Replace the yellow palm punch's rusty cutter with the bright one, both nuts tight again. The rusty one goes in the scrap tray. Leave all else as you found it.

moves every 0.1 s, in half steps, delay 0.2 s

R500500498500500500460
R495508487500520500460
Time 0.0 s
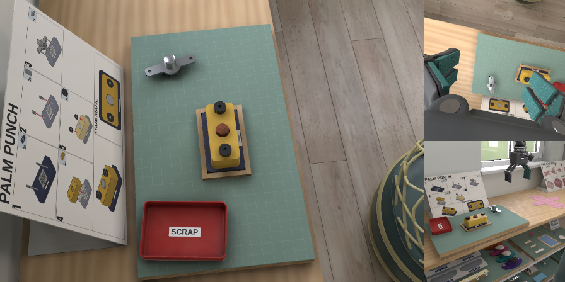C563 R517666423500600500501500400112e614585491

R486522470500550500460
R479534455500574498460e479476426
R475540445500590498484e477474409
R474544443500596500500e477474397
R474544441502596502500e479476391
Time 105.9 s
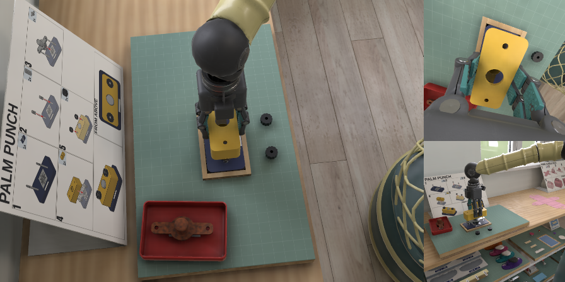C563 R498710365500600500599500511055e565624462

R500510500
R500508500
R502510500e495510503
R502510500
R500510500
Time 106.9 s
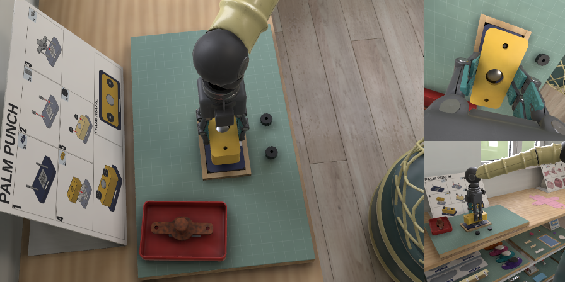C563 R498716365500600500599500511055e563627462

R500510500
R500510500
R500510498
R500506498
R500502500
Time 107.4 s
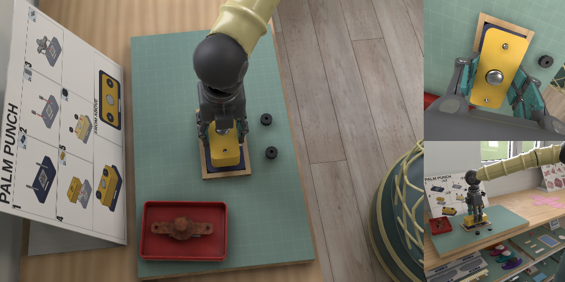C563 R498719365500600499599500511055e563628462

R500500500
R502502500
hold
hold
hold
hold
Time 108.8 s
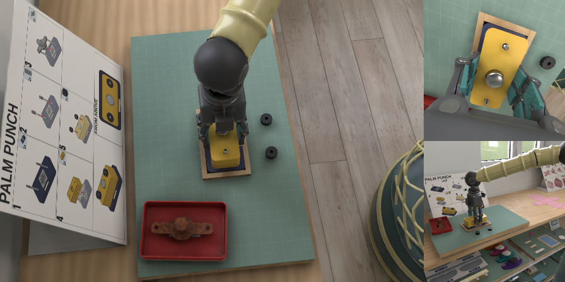C563 R498720365500600500599500511055e562628461

hold
R502490500
R500464500e507490508
R505440503500494500500e514480513
R526430514500480500500e522472529
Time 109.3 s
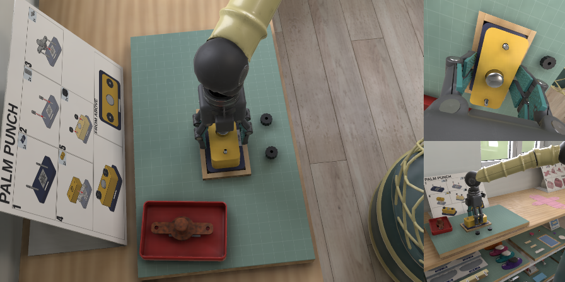C563 R498720365500600500599500511070e563628462

R551438528500464500476e530472552
R573464540500446500500e532484570
R584494547500438500500e528500578
R577526541500444498500e520514570
R559542529500456498500e510522549
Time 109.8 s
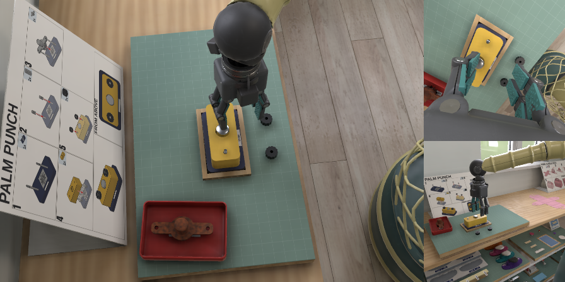C563 R508705371499600500593501537049e569622473

R532550515500476498500e499524524
R509544504e492520507
R500526498
hold
hold
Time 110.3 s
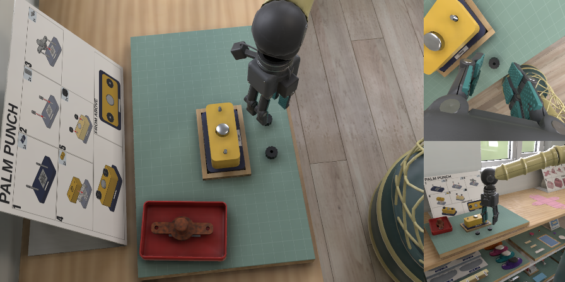C563 R521716378500600500576500565046e571627484

R502498500
R500504500500500500488
R502516500
R502528498
R500534498
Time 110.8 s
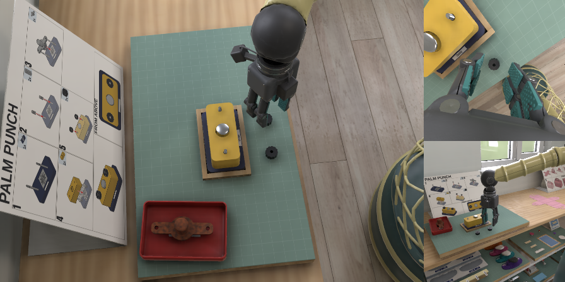C563 R521717378500600500576500565042e570628484

R500532498
R500528500
R500522500e493516503
R500512500
hold
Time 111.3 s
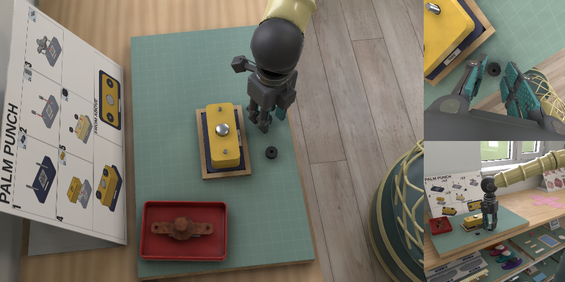C563 R521725378500600500576500565034e568631483

hold
R500498498500500500482
hold
hold
hold
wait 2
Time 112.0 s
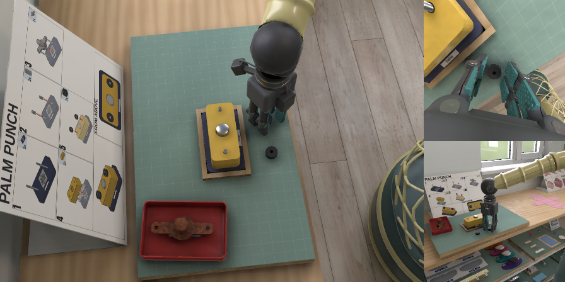C563 R521726377500600500576500565034e568631483

hold
hold
hold
R500482500500498500500
R500458500500496500500
R500432500500488500500e515478507
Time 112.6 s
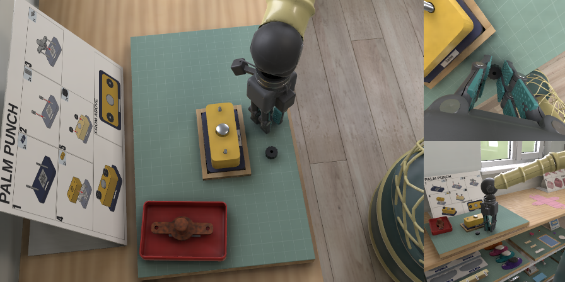C563 R521726377500600500576500565021e568631483

R498418500500478500500e515478507
R473426500500464500500e506488499
R443446500500452500500e490506488
R421472497500448498500e478522477
R415492498500452500500e471530471
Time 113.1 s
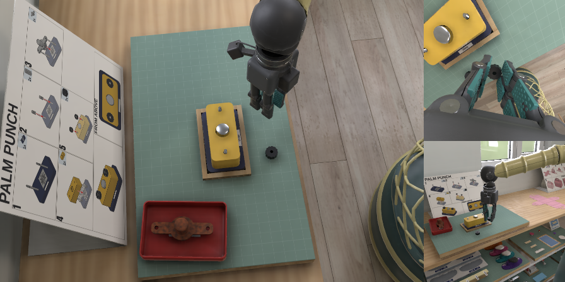C563 R519708378500600499564501577021e571626484

R433506500502462502500e476528476
R457514499502476502500e483522484
R478512499500488502500
hold
R500502500
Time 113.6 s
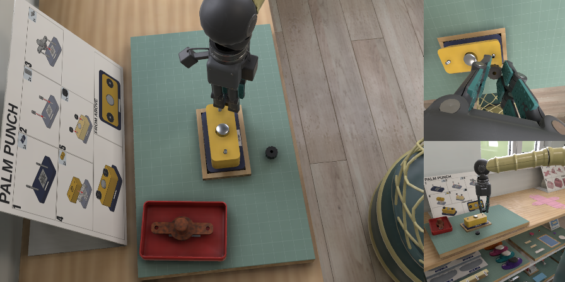C563 R501706377501600500530500595021e565633478

hold
hold
hold
hold
R498502500
R494504499
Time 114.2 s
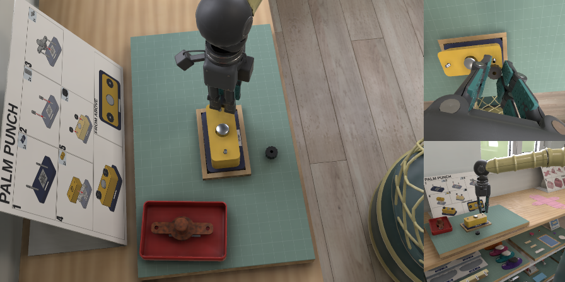C563 R500707377500600500529500596021e565634478

R494506499
R494506499
R494506499
R492506498
R494506499
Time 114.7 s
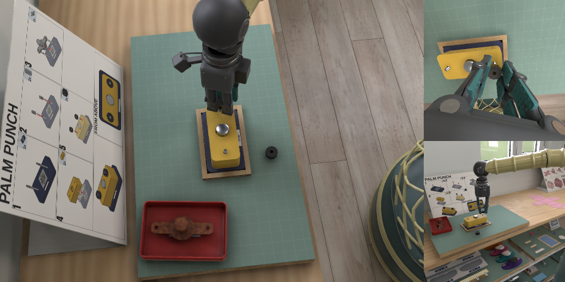C563 R498708377500600500529500596021e564635477

R498508500
R498506500
R498504500
hold
hold
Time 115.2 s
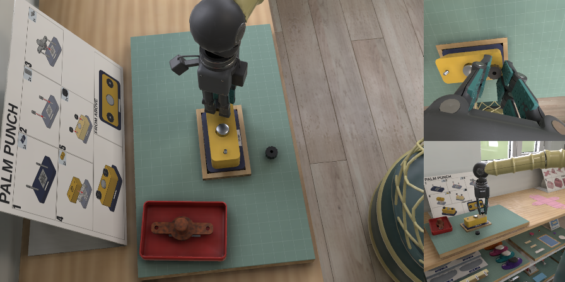C563 R497710377500600500529500596021e564636477

R502500500
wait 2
R500500500
R500502500
R500504500
R500506498
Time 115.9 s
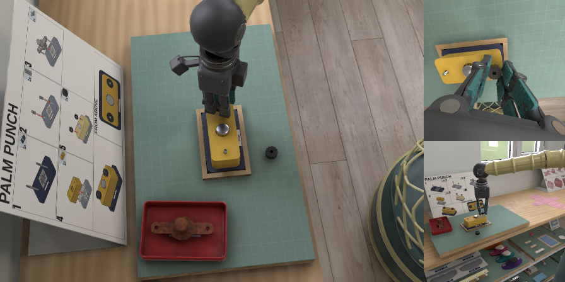C563 R497711377500600499529500596021e564636477

R500508498
hold
hold
R500502500500544500500e503492497
R500500500502588500500
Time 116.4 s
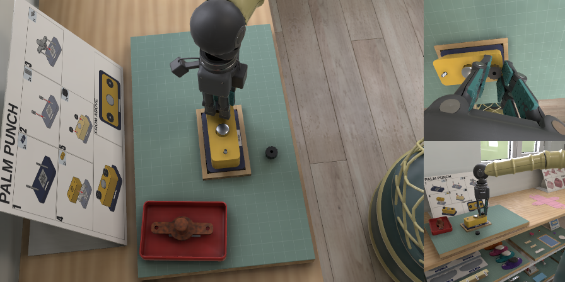C563 R497712377500600499529500596021e564636477

R500500500502602500500e507472487
R500500500500604500500
R500500500500604500500e510468484
R500500500502604498500
R500500500502604498500e511466480
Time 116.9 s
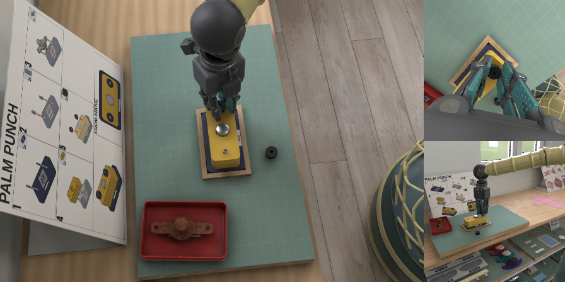C563 R497712377500600499594500535021e566629474

R502500500502604500500
R502500500502606498500e511464476
R500500500502608498500
R500500498502610500500e515460470
R500500498502610500500
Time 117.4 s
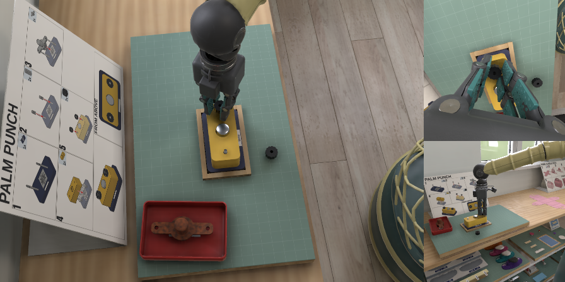C563 R497712377500600500585500448021e568621469

R500500500500608498500
R500500500502610500500e518460463
R500500500502610500500
R500500500500610500500
R500500498502610498500e521458449
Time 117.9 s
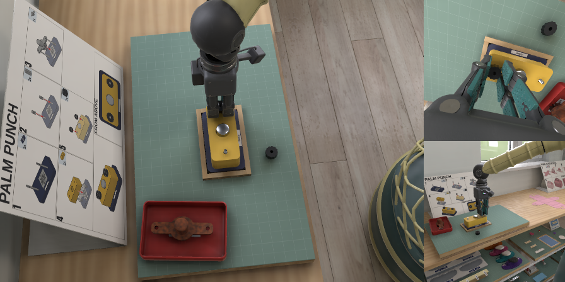C563 R497712377500600500498500400021e573610460

R500500498502608498500
R500500500502608500500e525462442
R500500500502610500500
R500500500502610498500e525466434
R500500500502608498500
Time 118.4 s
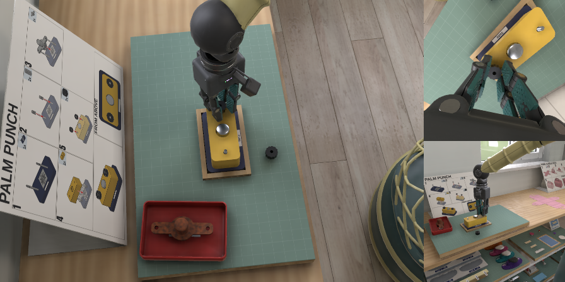C563 R497712377500600499408500462021e580597442

R500500500502608498500e526472426
R500500500502610498500
R500500500502610498500e525480422
R500500500504608499500
R500500500504580499500e519492441
